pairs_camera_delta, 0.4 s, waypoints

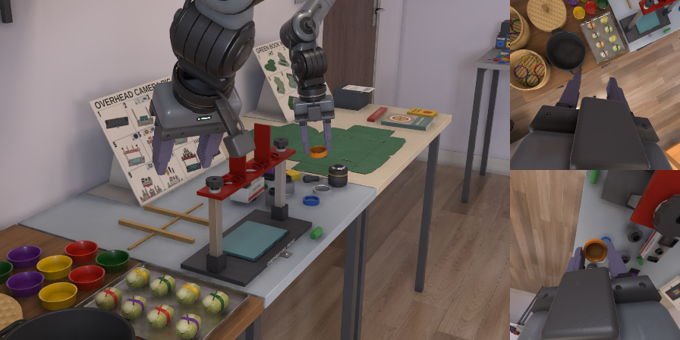R 153 -57 1612, 12 93 34, -99 10 8, 43. L -93 -16 845, -25 59 77, 90 -15 40, 50. Base. Camera 1480, 0 -93 -35

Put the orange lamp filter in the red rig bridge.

R: position x=-51 y=-72 z=-120 rotation rx=-4.4 ry=-13.9 rz=-9.2 grip=-5 | L: position x=+0 y=+0 z=+0 rotation rx=-0.1 ry=+0.0 rz=-0.1 | base forward=+0 left=+0 turn_left=+0.0
